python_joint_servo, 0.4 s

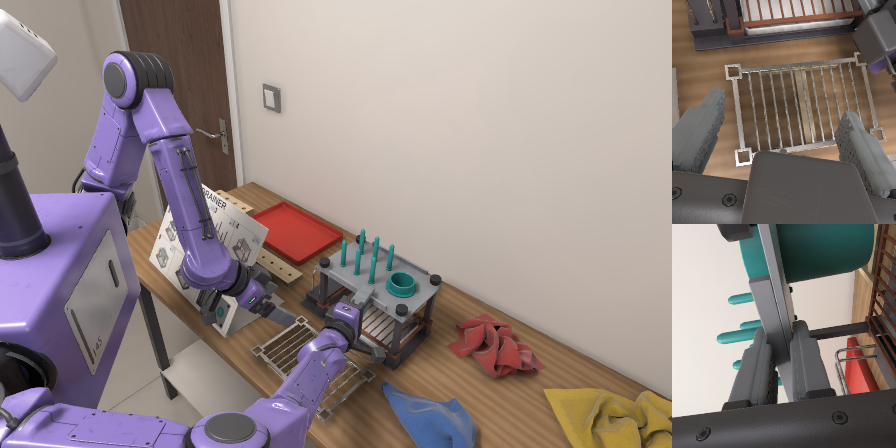R joints 87 15 62 82 126 -36 77, 617 133 1036, 58 81 0, 0 0 -100, 16. L joints 159 -2 40 137 73 53 -55, 419 113 1046, 61 24 -75, 36 -93 0, 94. Torso joints 810. Base. Camera 426 -555 1691, 13 82 -55, 99 -13 4
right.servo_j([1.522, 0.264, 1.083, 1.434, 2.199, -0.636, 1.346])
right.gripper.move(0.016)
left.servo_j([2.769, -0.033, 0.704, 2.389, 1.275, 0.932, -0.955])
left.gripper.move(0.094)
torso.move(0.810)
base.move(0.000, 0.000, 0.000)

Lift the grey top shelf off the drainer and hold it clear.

right.servo_j([1.537, 0.284, 1.095, 1.466, 2.211, -0.645, 1.333])
right.gripper.move(0.000)
left.servo_j([2.772, -0.034, 0.709, 2.391, 1.277, 0.935, -0.953])
